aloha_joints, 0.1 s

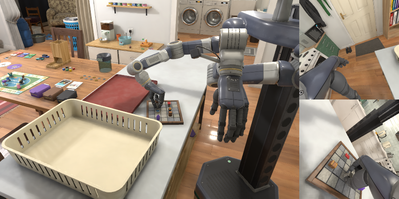R joints 38 76 -88 56 111 -105 -144, 482 -220 35, 8 24 -97, -93 36 1, 1, tips 16 36 125, 16 59 125, 6 45 63, -10 43 56, -22 41 51. L joints -37 83 48 94 -89 -96 17, 506 293 284, 10 -6 -99, -36 -93 2, 96, tips 15 12 123, 21 -106 124, 4 -106 125, -13 -107 122, -28 -104 102. Torso joints 520. Base. Camera 855 699 659, -29 -81 -51, -94 34 -1
[-0.645, 1.441, 0.838, 1.645, -1.545, -1.680, 0.303, 1.00, 0.015, 0.012, 0.123, 0.021, -0.106, 0.124, 0.004, -0.106, 0.125, -0.013, -0.107, 0.122, -0.028, -0.104, 0.102, 0.670, 1.326, -1.536, 0.973, 1.943, -1.837, -2.505, 0.01, 0.016, 0.036, 0.125, 0.016, 0.059, 0.125, 0.006, 0.045, 0.063, -0.010, 0.043, 0.056, -0.022, 0.041, 0.051, 0.520, 0.000, 0.000, 0.000]

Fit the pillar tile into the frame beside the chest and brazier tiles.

[-0.644, 1.441, 0.838, 1.644, -1.545, -1.680, 0.303, 1.00, 0.015, 0.012, 0.123, 0.021, -0.106, 0.124, 0.004, -0.106, 0.125, -0.013, -0.107, 0.122, -0.028, -0.104, 0.102, 0.671, 1.326, -1.536, 0.972, 1.943, -1.836, -2.507, 0.04, 0.016, 0.033, 0.125, 0.016, 0.061, 0.125, 0.006, 0.045, 0.063, -0.010, 0.043, 0.056, -0.021, 0.041, 0.051, 0.520, 0.000, 0.000, -0.001]
